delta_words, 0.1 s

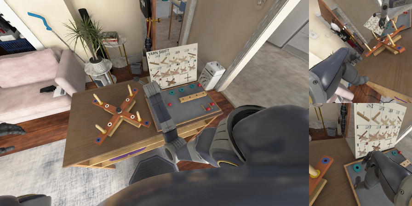R -31 561 461, -29 95 13, 46 2 89, 26, tips 15 18 109, 16 74 109, 6 44 71, -10 40 63, -21 39 58. L -558 426 108, 21 91 35, -48 41 -78, 56, tips 15 -11 125, 21 -82 126, 4 -82 125, -13 -83 122, -27 -84 109. Base. Head -19 56. Camera 670, 0 83 56, 100 0 0

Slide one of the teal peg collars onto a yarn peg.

R right 11 down 33 away 35 tipaway 2 cw 11 tipleft 3 close 1t501500499i500501499m500500500r500500500l501500500 L right 0t500500500i500500500r500500500l500500500 B500500500 E500500
